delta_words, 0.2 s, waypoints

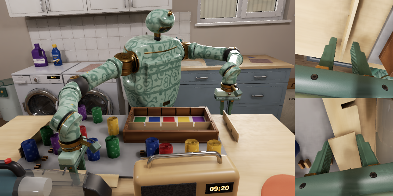R -249 483 540, 0 100 5, -9 5 -99, 43. L 367 458 915, 0 100 0, -100 0 7, 26. Base. Camera 504, -2 37 93, 100 4 0

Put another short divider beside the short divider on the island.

R left 1 down 1 near 1 tipnear 1 close 12 L left 6 up 37 near 4 tipaway 0 B500500500
